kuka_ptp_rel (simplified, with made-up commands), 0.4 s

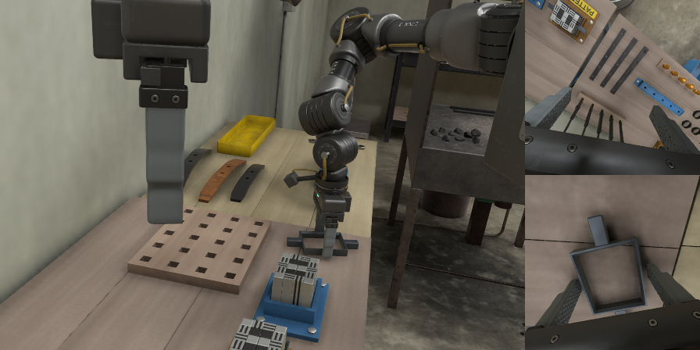R joints 79 72 -125 125 -52 -27 -39, 284 -431 16, 0 0 -100, -10 -99 0, 92. L joints 127 5 -129 67 -74 47 146, 613 156 406, 0 0 -100, 0 100 0, 110. Torso joints 812. Base. Camera 608 494 537, -17 -91 -36, -98 16 8

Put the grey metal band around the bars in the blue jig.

R: PTP_REL {A1 -0.04, A2 -0.01, A3 -0.01, A4 -0.07, A5 0.04, A6 0.01, A7 -0.06}
R: GRIP(72.0)
